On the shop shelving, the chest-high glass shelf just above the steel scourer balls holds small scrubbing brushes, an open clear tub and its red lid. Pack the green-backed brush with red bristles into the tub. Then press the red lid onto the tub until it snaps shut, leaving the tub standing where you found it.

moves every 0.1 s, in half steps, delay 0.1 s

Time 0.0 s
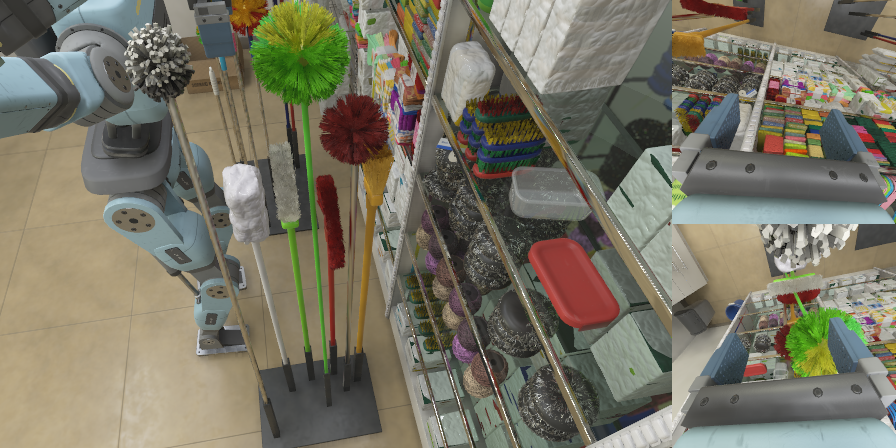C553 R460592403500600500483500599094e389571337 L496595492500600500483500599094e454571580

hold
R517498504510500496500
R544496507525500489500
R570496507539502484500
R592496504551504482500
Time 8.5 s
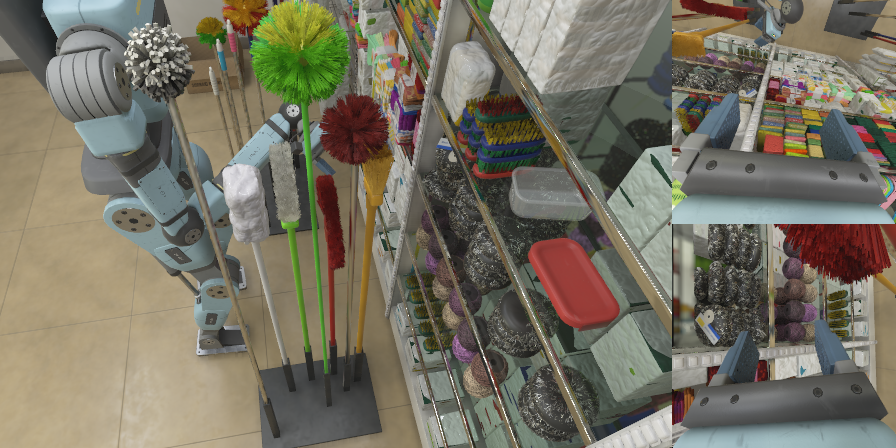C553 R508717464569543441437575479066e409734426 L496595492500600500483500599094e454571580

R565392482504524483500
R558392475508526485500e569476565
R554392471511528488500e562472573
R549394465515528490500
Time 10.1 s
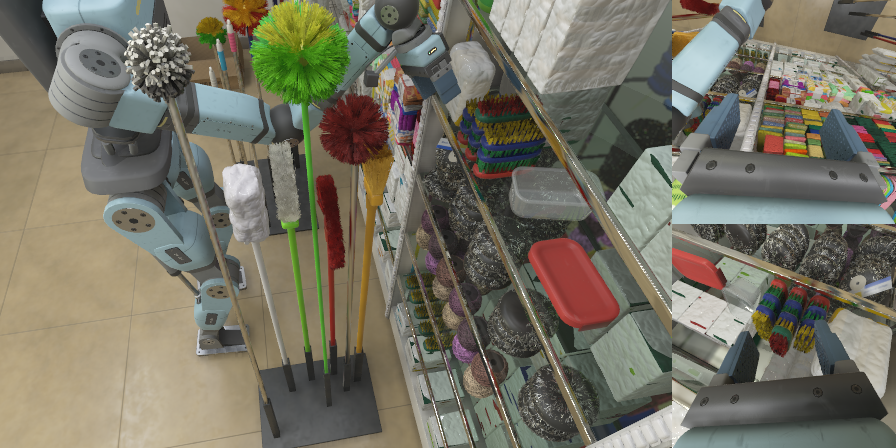C553 R554642432556580480469543585066e472685463 L496595491500600500483500599094e454571580

R556496490554498476500e515474502
R551500492551500476500e514498471
R549502491548502476500e509510465
R537504491539502481500e504512472
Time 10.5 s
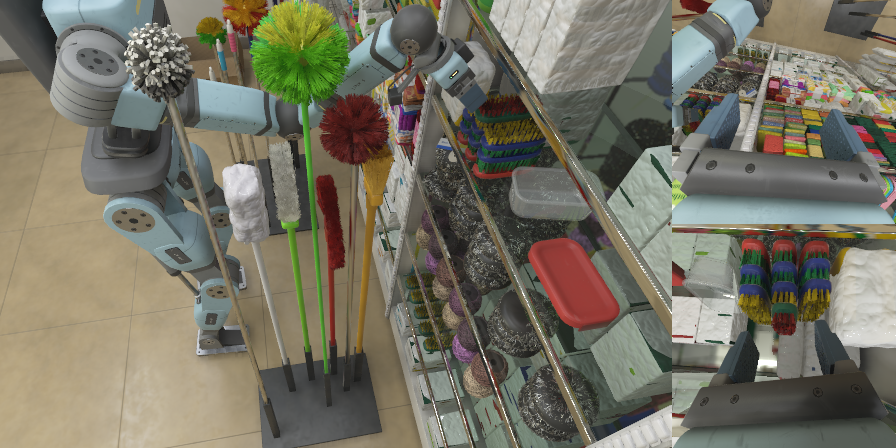C553 R566641430570571510474511596066e475682460 L496595492500600500483500599094e454571580

R524504494529502488500e503512476
R513504499515502492500e501510486
hold
R500500500
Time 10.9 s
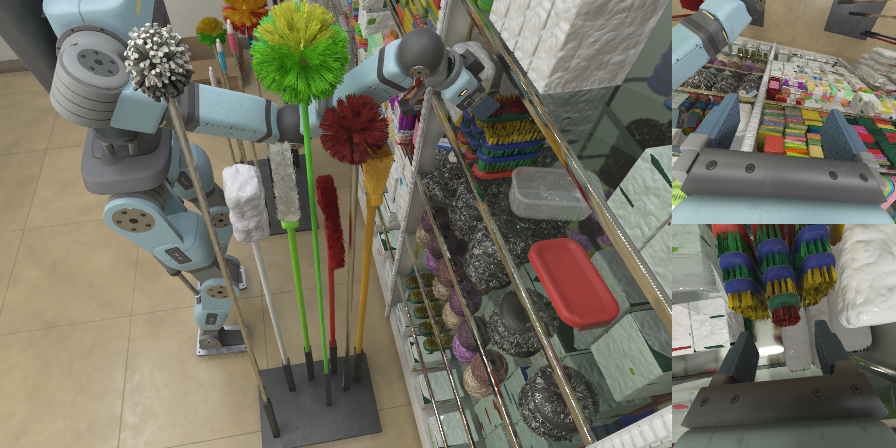C553 R569642429574565519476500597066e476683457 L496595492500600500483500599094e454571580

hold
hold
hold
Re501510477
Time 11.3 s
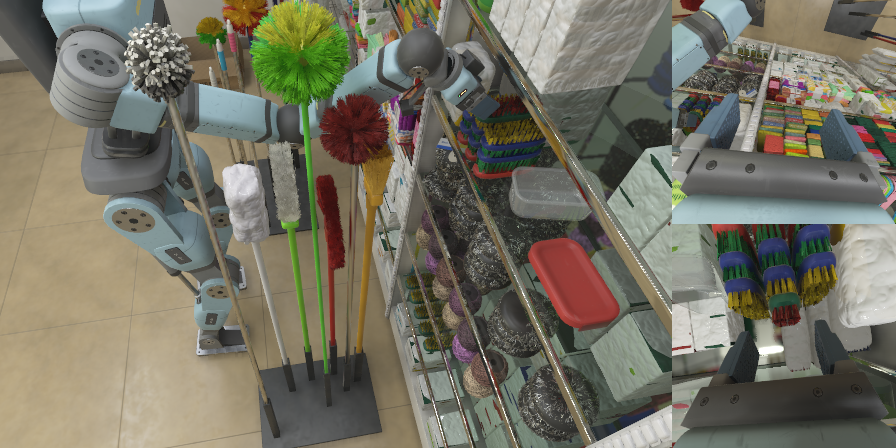C553 R569642429574565518476500597066e476684457 L496595491500600500483500599094e454571580

Re502526442
Re503534417
Re504532405
R504506478503500500500e499492520 L503500473
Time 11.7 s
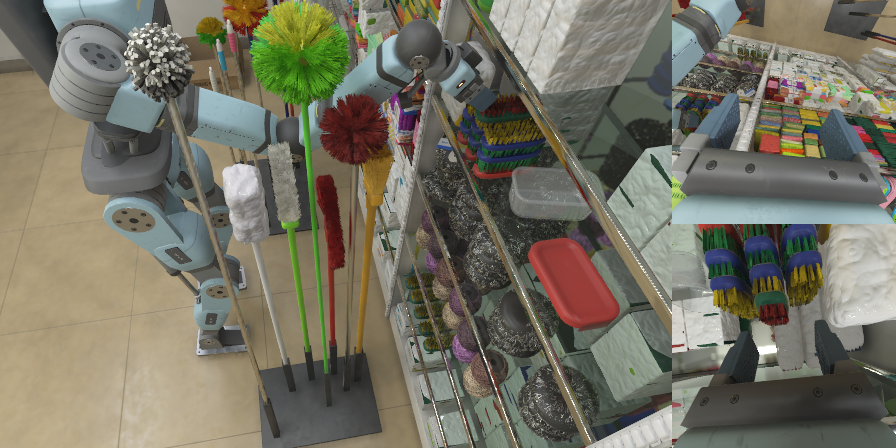C553 R569641433574565518475501597066e476688448 L495595496500600499483501599094e454571580

hold
hold
hold
R500500492 L502500493
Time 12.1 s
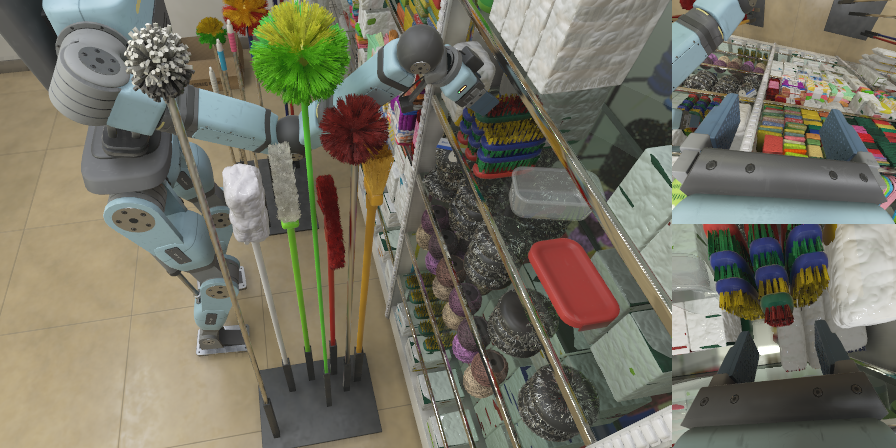C553 R569641432574565519475500597066e476687451 L495595493500600500483500599094e454571580

R500502492
Re499494517
Re500488527
hold
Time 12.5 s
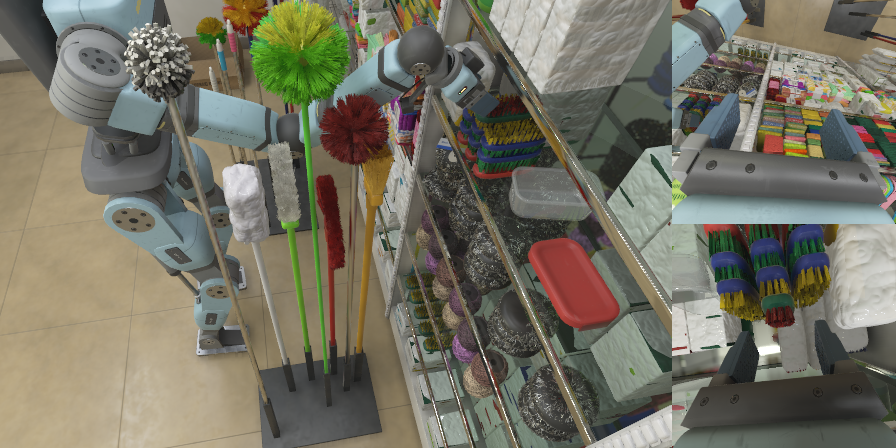C553 R570642430574564519475500597066e475686454 L496595491500600500483500599094e454571580

hold
hold
hold
hold
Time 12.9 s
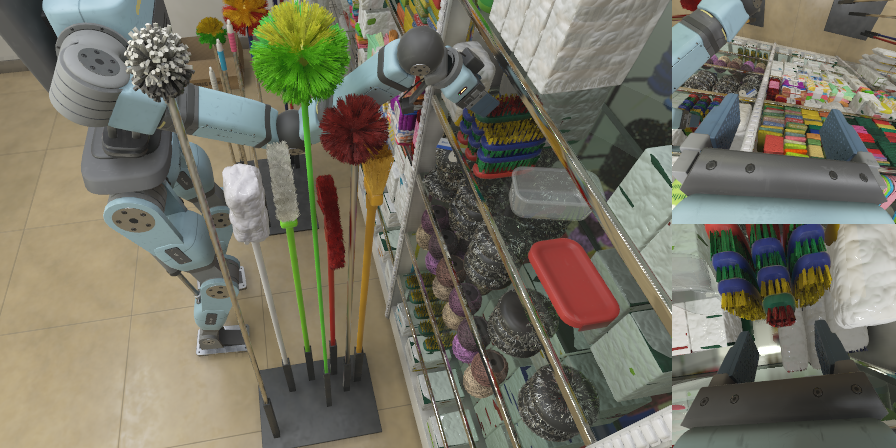C553 R570642431574564519475500597066e475685454 L496595492500600500483500599094e454571580

R500498497 L499498499
R500488500e500488500 L500488500e500488500
R499474501e500474500 L499474501e500474500
R499468501e499468501 L499470501e500468500
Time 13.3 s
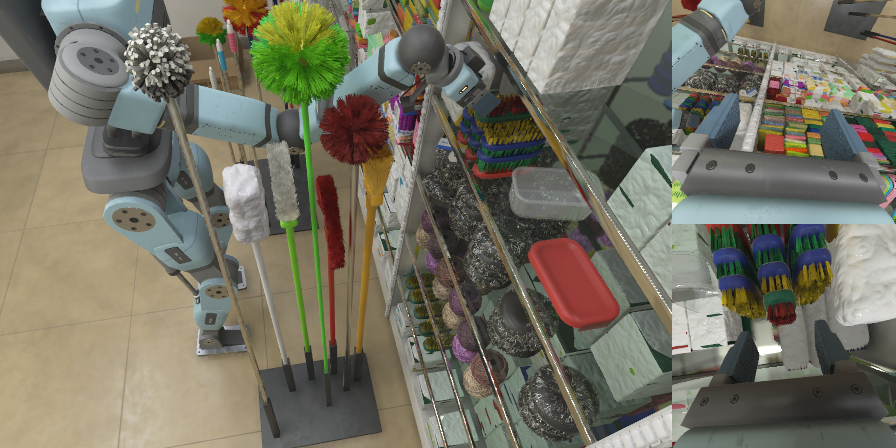C553 R570639431574564519475500597066e476683454 L496592491500600500483500599094e454568580

R500478500e500478500 L497478500e500476500
hold
hold
hold
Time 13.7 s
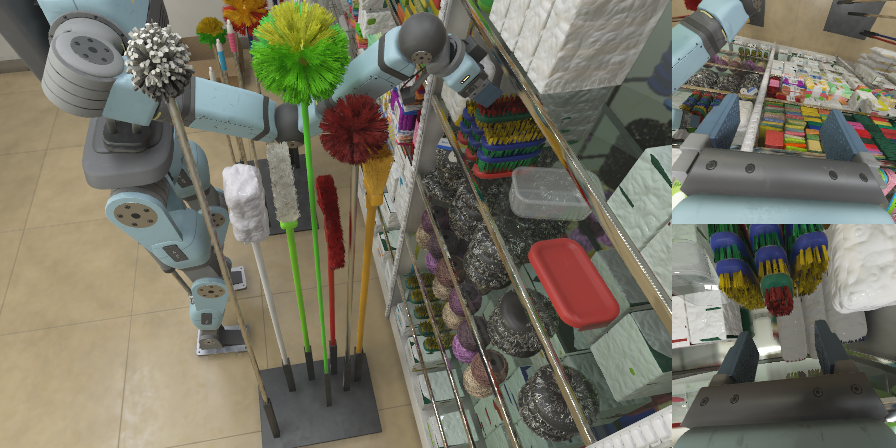C553 R570636431574564519475500597066e475680454 L495589491500600500483500599094e454565580

L503500500
R497498500
R492482500501508510522
R483444499501526534500
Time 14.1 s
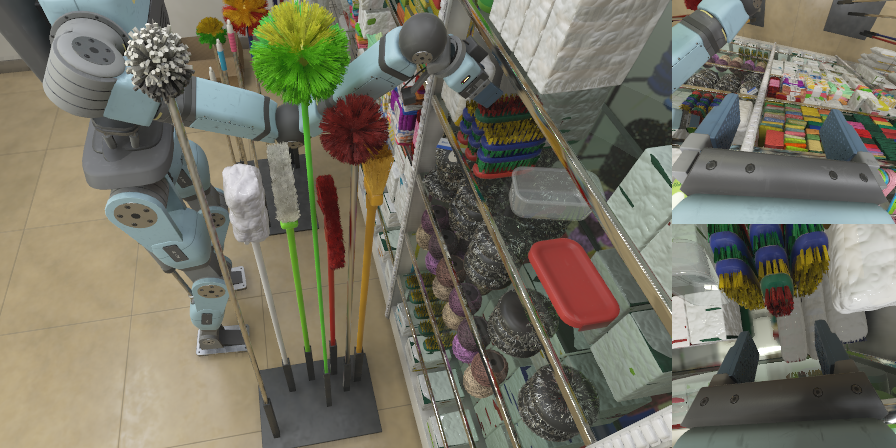C553 R569635431572567517478499597066e476678454 L495589491500600500483500599094e454565580

R480428483495532545500
R489454446478518533500 L500500503
R499496421473496518500
R502526421484480515500e512500447
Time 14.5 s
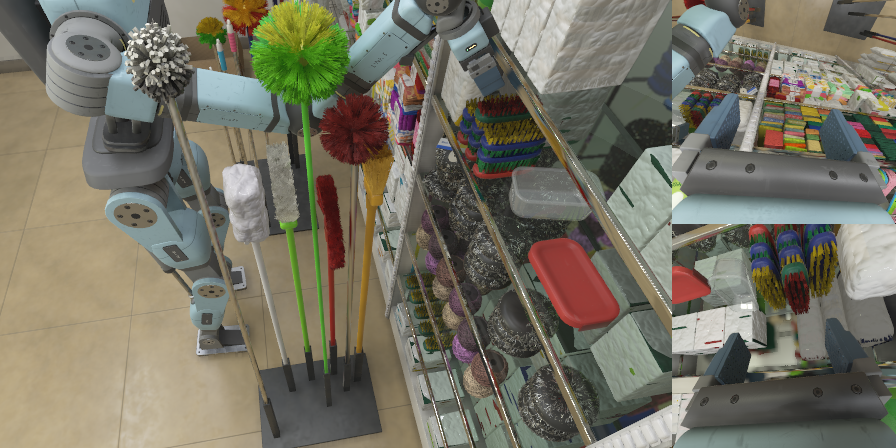C553 R566625421555583499489508599088e485667445 L495589492500600500483500599094e454565580

R497546449497468511500e501504486
R495540491511462501500e494500527
R504532534519468483500e481508560
R527536575517490453500e452542588
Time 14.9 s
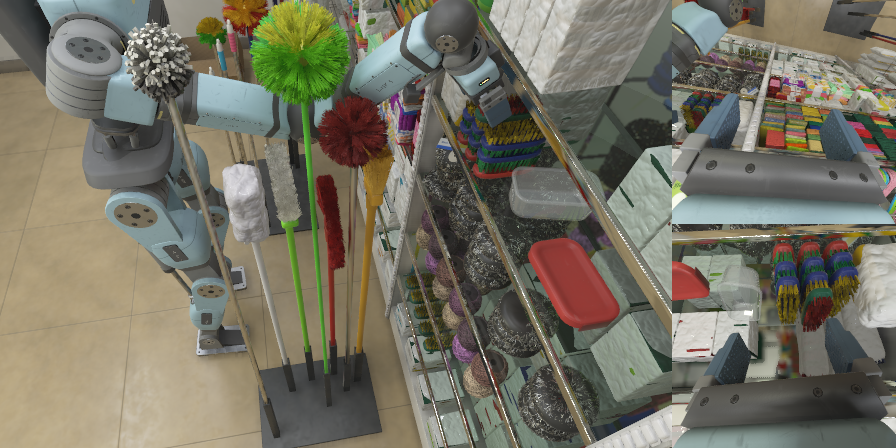C553 R567634417555582517465503594088e484668449 L496589491500600500483500599094e454565580

R546548585518514439500e428584572
R553558565520532450500e429598523
R548556535517532468500e447580491
R526534514511518485500e472542490
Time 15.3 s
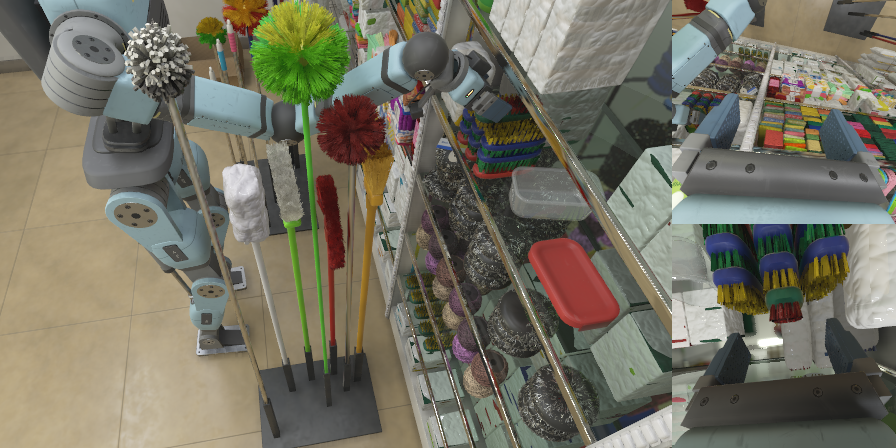C553 R577645431582555514483501598088e470685457 L495589491500600500483500599094e454565580

hold
hold
hold
R500500500
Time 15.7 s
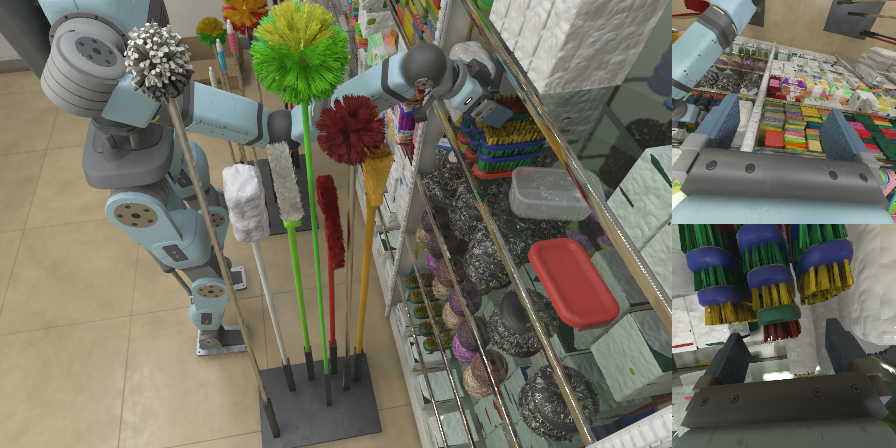C553 R577646432584553513485500599088e469687457 L495589492500600500483500599094e454565580

hold
R503502497
hold
hold
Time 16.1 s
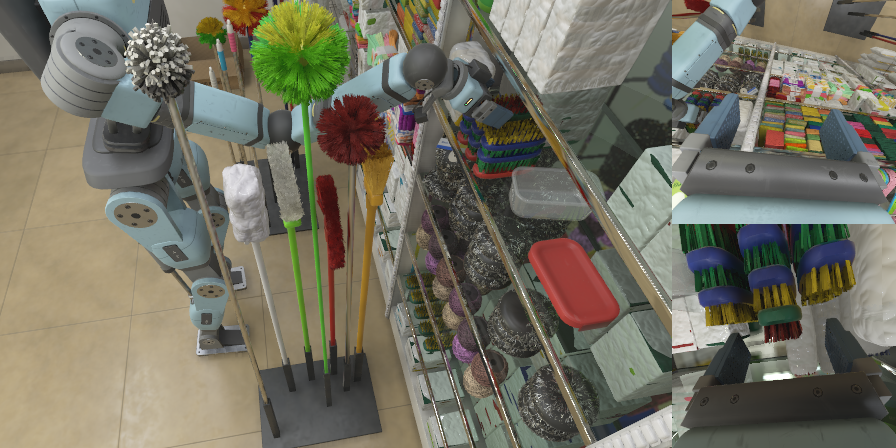C553 R578647432584553513485500599088e469687456 L496589491500600500483500599094e454565580

R500500500500500500493
hold
hold
R500500500500500500493
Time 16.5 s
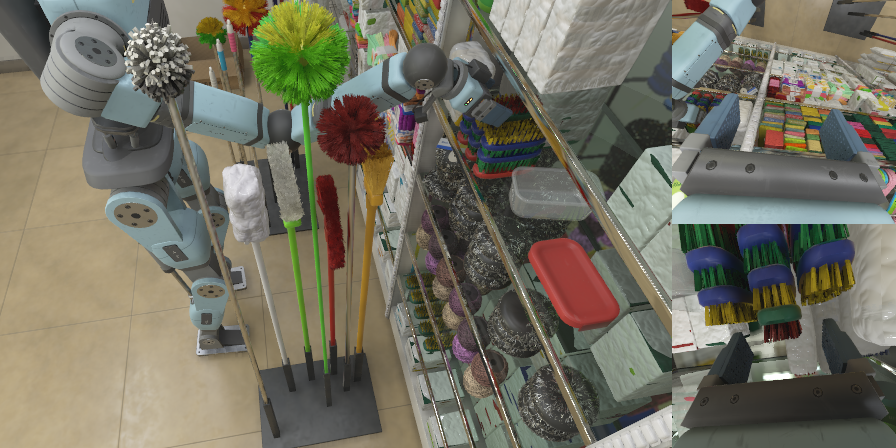C553 R578647432584553513485500599081e469687456 L495589491500600500483500599094e454565580

hold
R499500501500500500493
R500500500
R500500500500500500493
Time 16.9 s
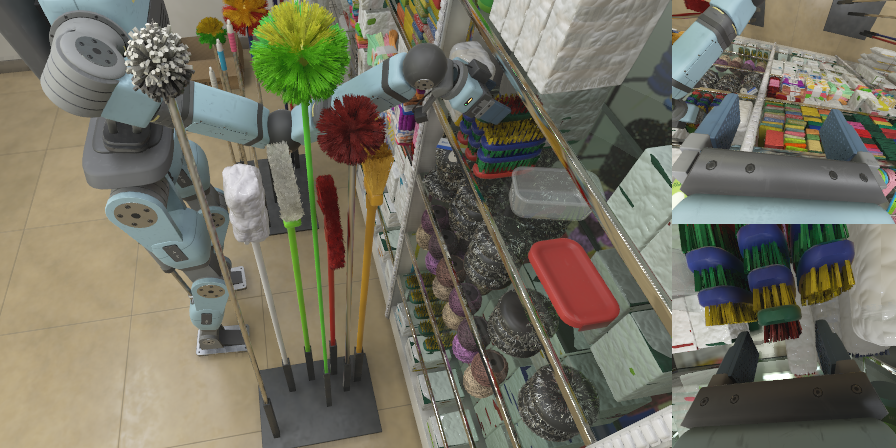C553 R578647432584553513485500599067e469687456 L495589491500600500483500599094e454565580

hold
R500500500500500500493
hold
R500500500500500500493
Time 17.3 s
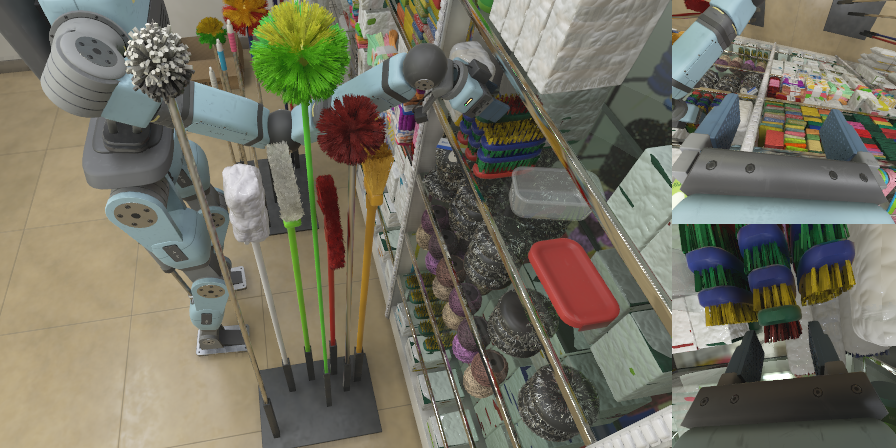C553 R578647432584553513485500599053e469687456 L495589491500600500483500599094e454565580

hold
R500500500500500500493
hold
R500500500500500500493
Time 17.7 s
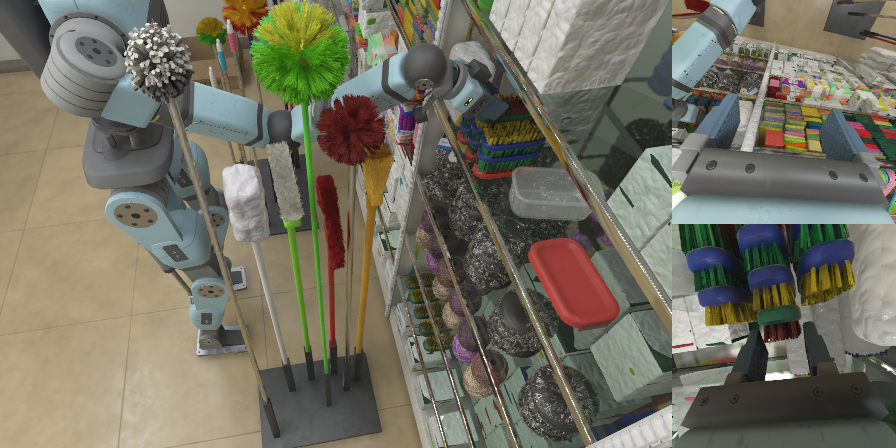C553 R578647432584553513485500599044e469687456 L495589491500600500483500599094e454565580

hold
hold
R500500500500500500504
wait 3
R499498501
hold
hold
R485472513509522498500e494504505
R463448528517542498500e490508506
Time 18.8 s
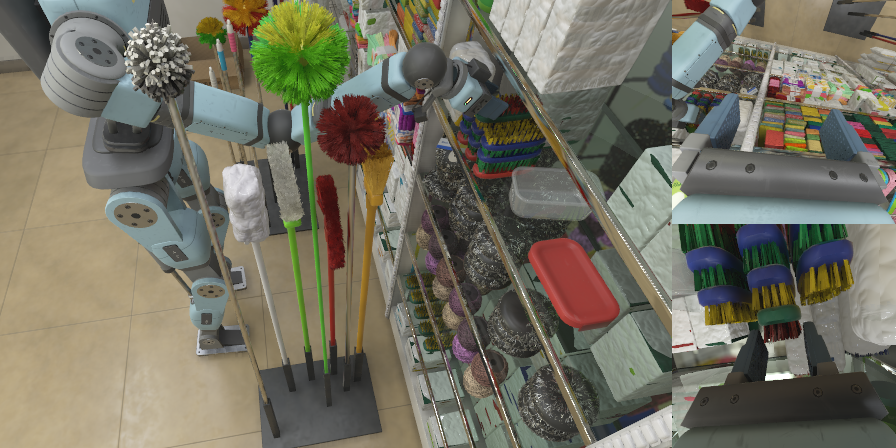C553 R576644433584553509492497600043e469687457 L496589491500600500483500599094e454565580

R434454537519546507500e486516502
R410472540522542515500e485522492
R393486539523544517500e481526493
R384498539520546517500e474526504
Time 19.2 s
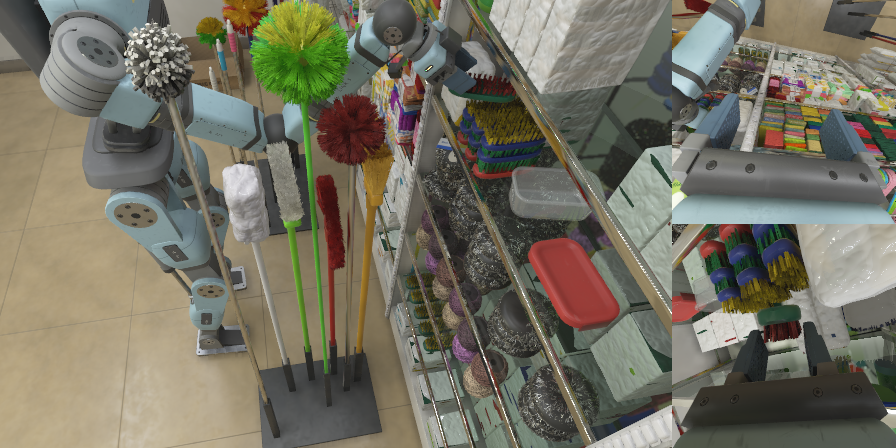C553 R558637441579560489527482595043e465692456 L495589491500600500483500599094e454565580

R383512543515542516500e463526525
R385524546505534514500
R398540551492522512500
R413558553479508513500e441552494
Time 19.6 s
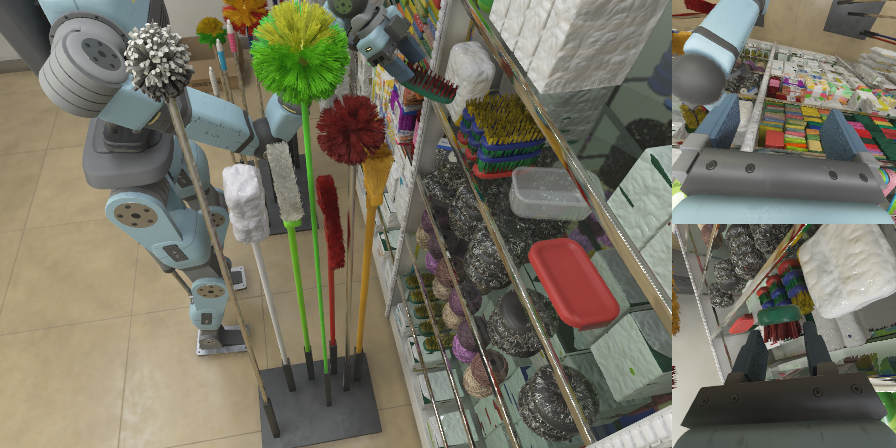C553 R533642451568567472552483584043e455699462 L495589491500600500483500599094e454565580

R436576554465490515500e441562461
R457590551457476517500e440562451
R472594549454466517500e441556448
R479596551457462517500e445550444
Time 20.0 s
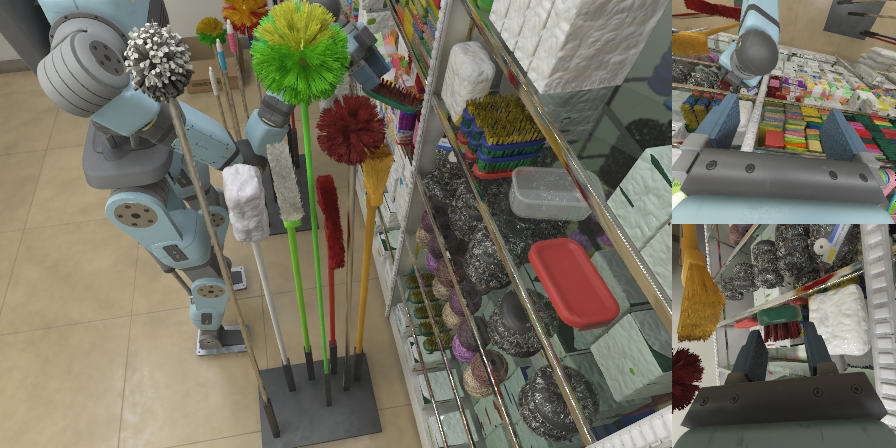C553 R522660463566564461539515591043e442712453 L495589491500600500483500599094e454565580

R480598547459458517500e445544444
R479604543459456517500e427542469
R476610540461456519500e422538470
R472614538463456519500
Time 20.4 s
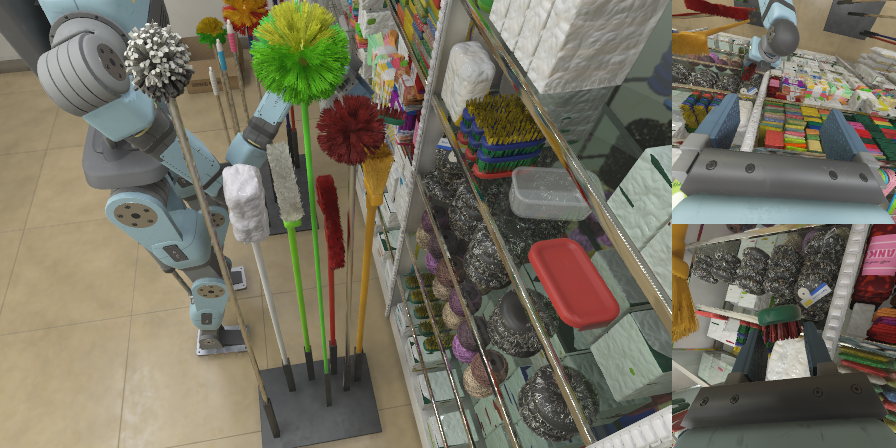C553 R518682473570562464506546589043e427721444 L495589491500600500483500599094e454565580

R467616529468456521500
R462620523472458522500
R455618516476460521500
R449616508480464520500
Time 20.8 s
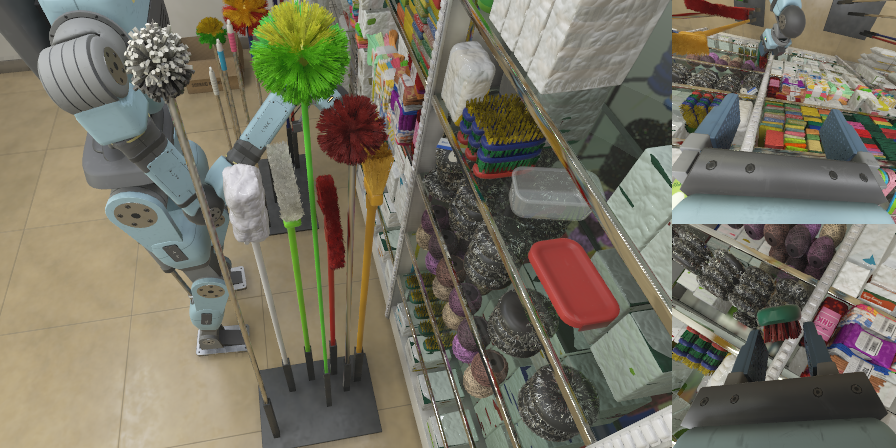C553 R509708478570565472470563572043e414726430 L495589491500600500483500599094e454565580

R445616498483468520500e446512430
R444614491486470520500e449508430
R440610481489474521500e446504433
R438604472492478518500e443498433
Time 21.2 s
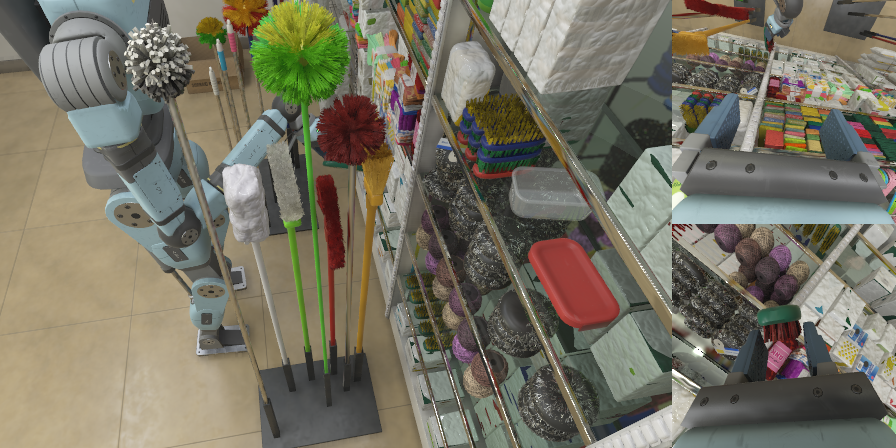C553 R497734477565573480446563555043e402728415 L495589491500600500483500599094e454565580

R433598464493482517500e443494430
R430594455493484517500
R428584446493486517500
R427572439496490517500
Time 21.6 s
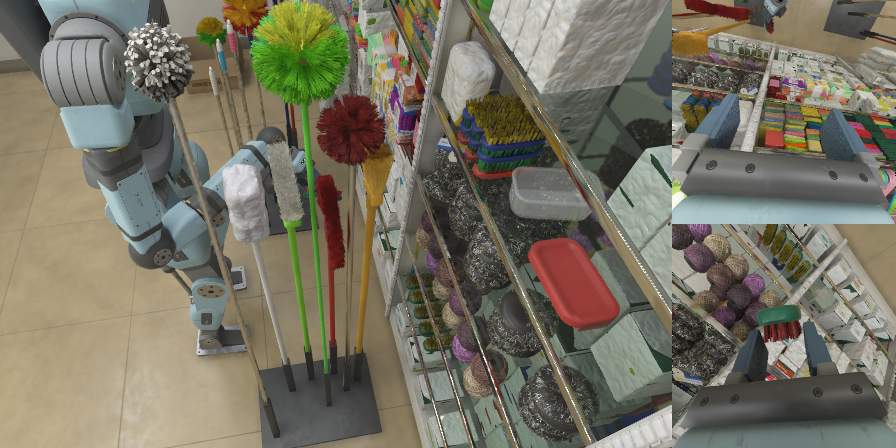C553 R481754467558580484432558544043e389726399 L495589491500600500483500599094e454565580

R426558432495490515500
R426546426494490514500
R424534423494492514500
R421524423494492511500
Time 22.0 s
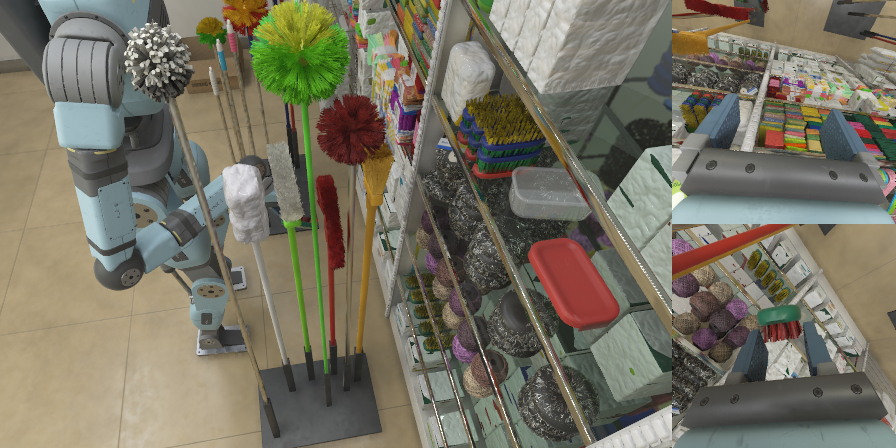C553 R464765451550585485423552537043e377719381 L495589491500600500483500599094e454565580

R417518422494492511500
R414514421492492512500
R411512421492492512500
R407514422492492509500
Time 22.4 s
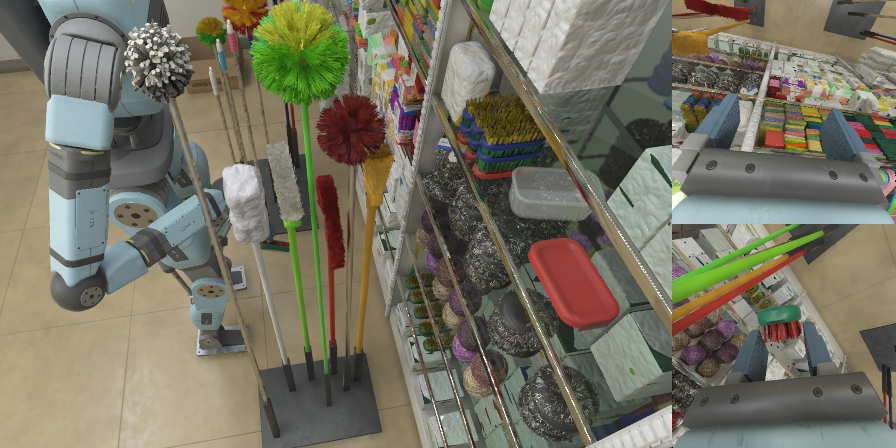C553 R445769434543589483416546529043e366706363 L495589491500600500483500599094e454565580

R404516425492492509500
R404518425494494511500e470422430
R405518421494496511500
R407518420494496508500e490418434
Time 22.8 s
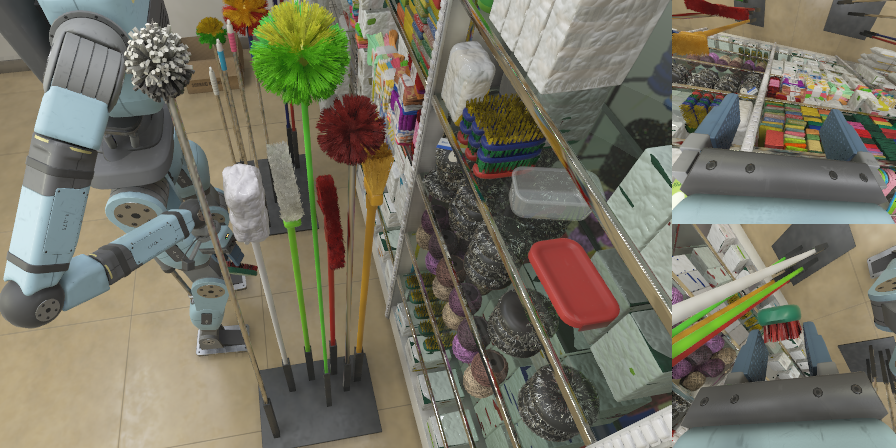C553 R424772416537591481412541523043e359689348 L495589491500600500483500599094e454565580

R410516417494496508500e499418439
R415516410495500507500e497418446
R423516405496504504500
R435516400496506504500
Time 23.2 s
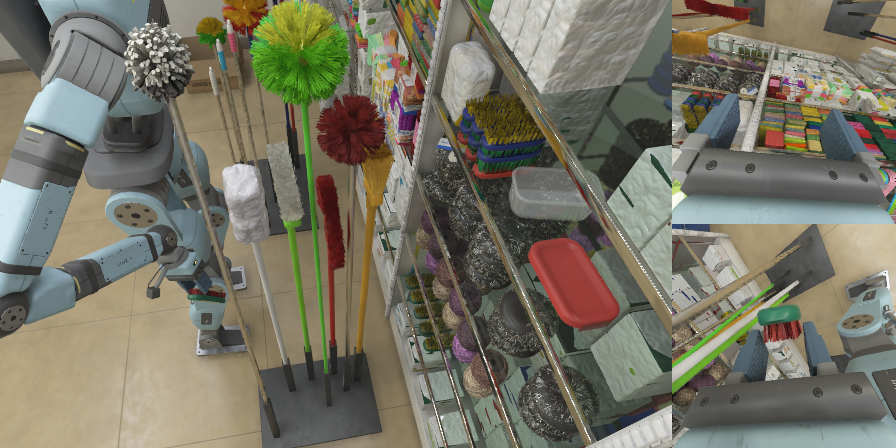C553 R405776397533592478410538521043e358671336 L495589491500600500483500599094e454565580

R452516392496512501500e519434461
R468514386497516497500e558440457
R489512389498518494500e585448457
R506510398499520493500e587458465
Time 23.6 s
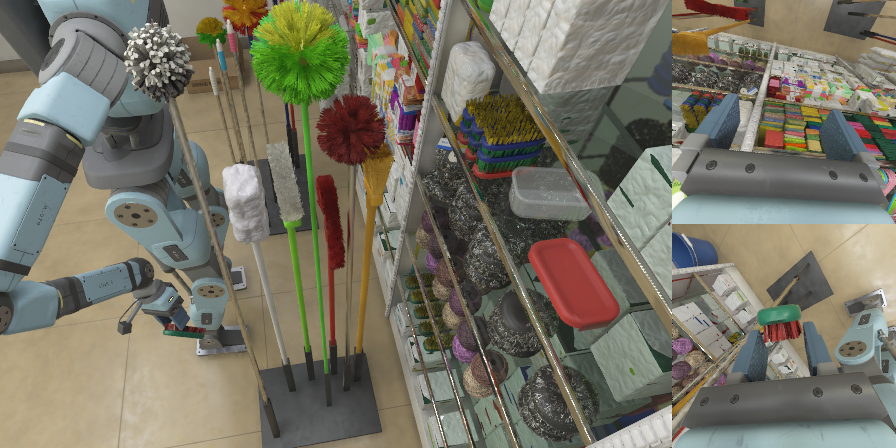C553 R398779373532591473413540530043e369657326 L495589491500600500483500599094e454565580

R512510420500518492500e565474480
R512508447500514492500e535488491
R506504473e510494496
R503500492
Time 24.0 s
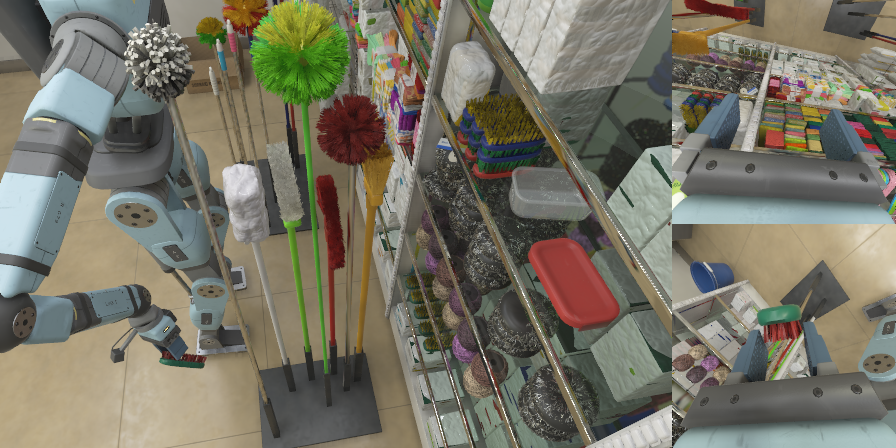C553 R400781360534589470419544538043e378653323 L495589491500600500483500599094e454565580

hold
hold
hold
hold
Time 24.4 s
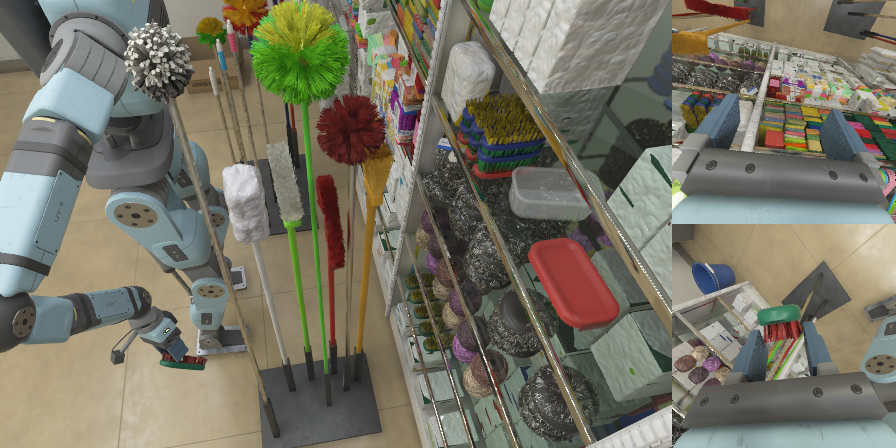C553 R400781360534589470419544538043e378653323 L496589491500600500483500599094e454565580

R504500499500502500500
R511502498503502500500
R520502498503502500500
R524504497503502500500e520502498
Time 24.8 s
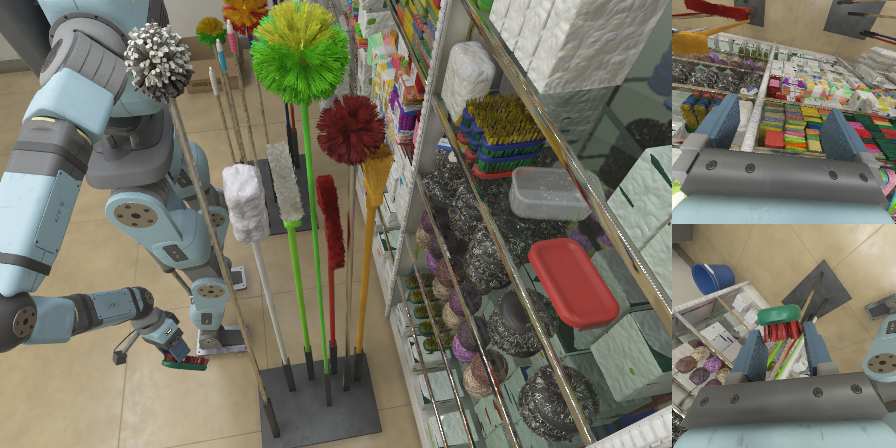C553 R403781359533590471419543540043e379653323 L495589491500600500483500599094e454565580

R530504495504504502500e524500497
R537504494506504500500e524498497
R543504494507504499500e529496496
R549502491507506499500e531494496
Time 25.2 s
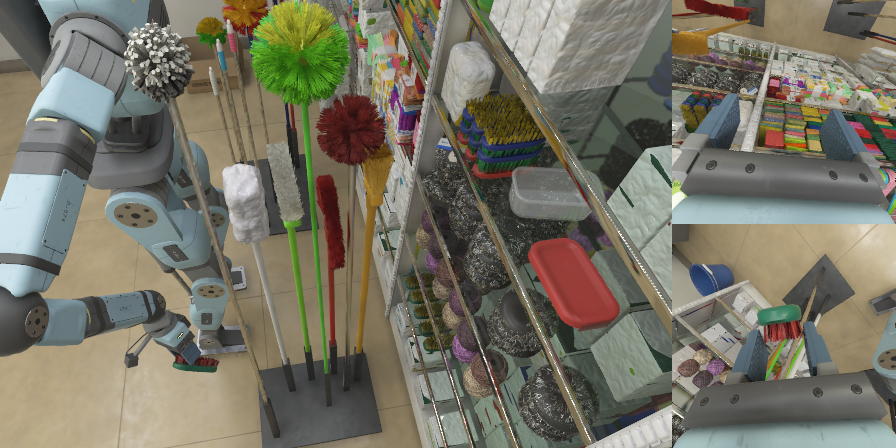C553 R411783358532591473420541544043e385653323 L495589491500600500483500599094e454565580

R556500490508506500500e534492496
R563500489508508500500e537490496
R567498488511508501500e538492498
R572492487513508499500e537486496
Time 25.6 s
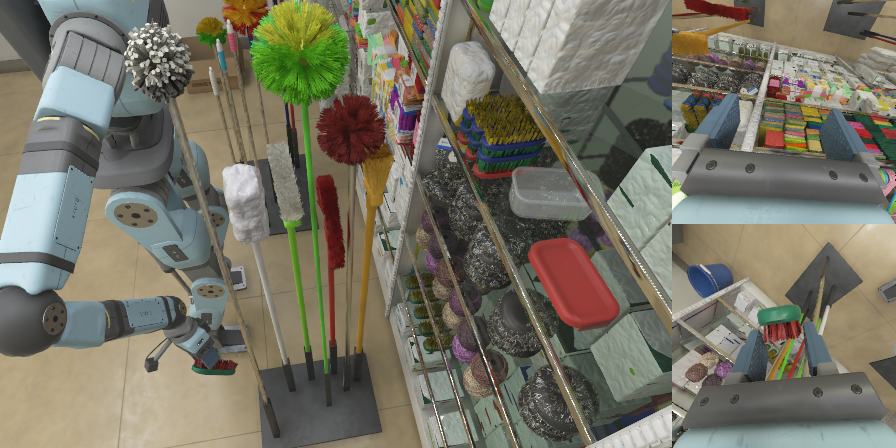C553 R424783356531593478423538552043e392651322 L495589491500600500483500599094e454565580

R574490487513510499500e540482497
R580486485513512499500e541482498
R583480482514512498500e538478498
R583476482514514498500e536476498
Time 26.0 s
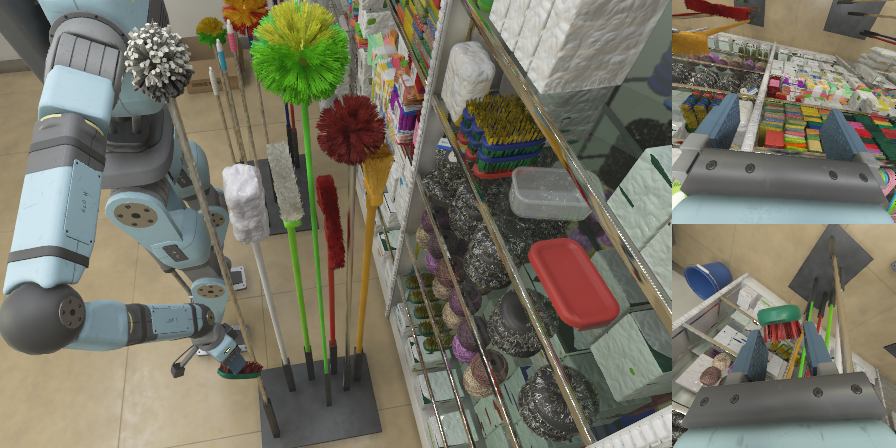C553 R442780352530594485428532562043e401647321 L495589491500600500483500599094e454565580

R585472481514514498500e533474498
R586468482516514497500e531474499
R585462481517516495500e528470499
R585456478517516495500e523468498
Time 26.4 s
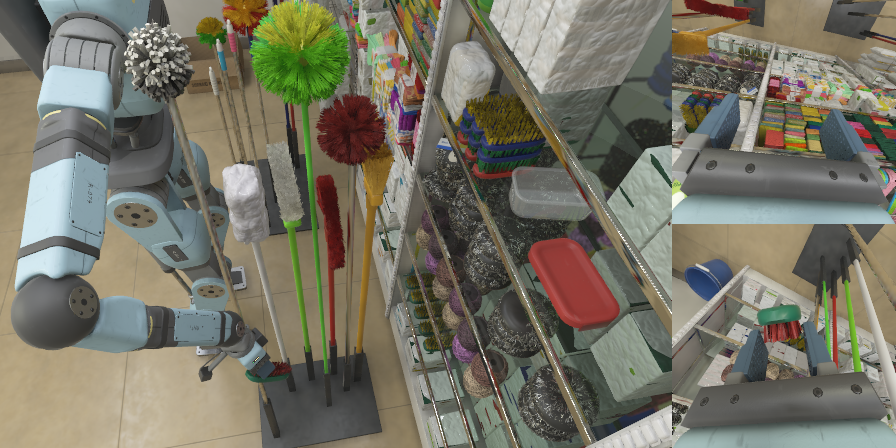C553 R461773348531595493437526573043e408641321 L495589491500600500483500599094e454565580

R583454479517516495500e521474500
R581450479516518494500
R573448480516518494500
R569446478513518494500
